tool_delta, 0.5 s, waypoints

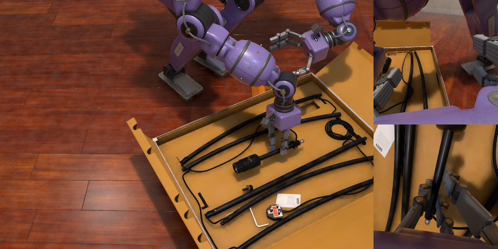R 244 1094 801, 1 97 -26, -40 24 88, 15. L 253 915 1045, -94 19 -28, -32 -25 92, 128. Camera 1184, -6 76 64, 100 8 0

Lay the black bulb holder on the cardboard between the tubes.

R498507529500501501531 L500500500
